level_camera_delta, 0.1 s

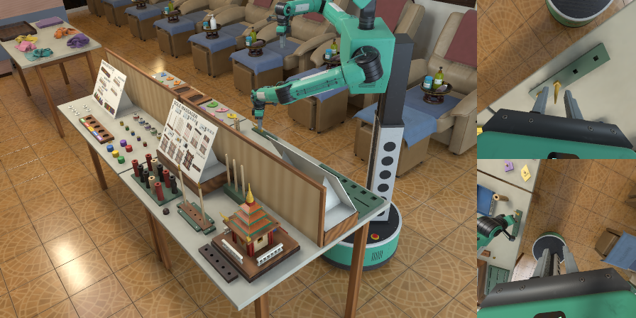R 206 887 2439, 0 100 0, 37 0 93, 26. L 46 1292 2204, 0 100 0, -15 0 -99, 32. Base. Camera 2166, -4 57 82, 100 7 0

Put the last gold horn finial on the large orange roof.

L500514500500500500500 B500500500
